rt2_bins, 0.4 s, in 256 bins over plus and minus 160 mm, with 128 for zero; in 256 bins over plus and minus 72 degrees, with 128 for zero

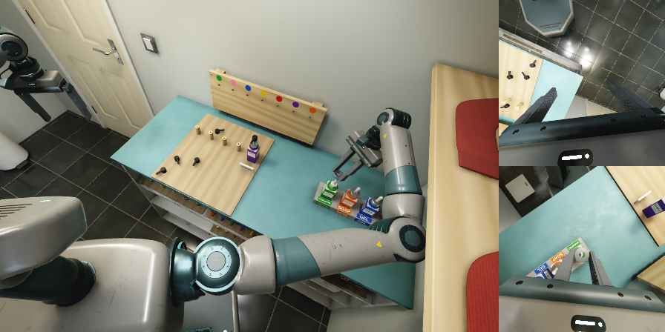R 385 -695 196, -7 29 -95, 97 24 0, 35. L 640 288 307, 0 0 -100, 0 100 0, 128. Base. Camera -26 -279 894, 56 -9 -82, -11 -99 4

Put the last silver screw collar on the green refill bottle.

0 127 127 118 128 128 128 198 128 128 128 128 128 128 0 128 128 128
